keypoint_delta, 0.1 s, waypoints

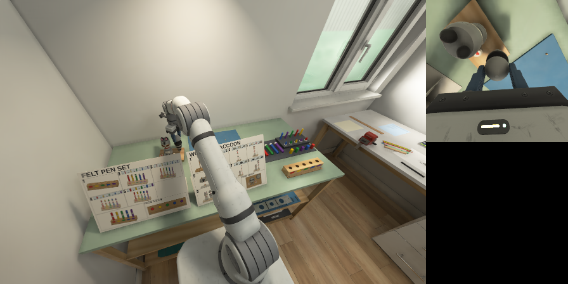R -236 611 702, -1 100 0, 39 0 92, 46. Base. Camera 755, 0 68 73, 100 0 0

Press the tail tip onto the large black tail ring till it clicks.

R499501500505500508498500492 B500500500
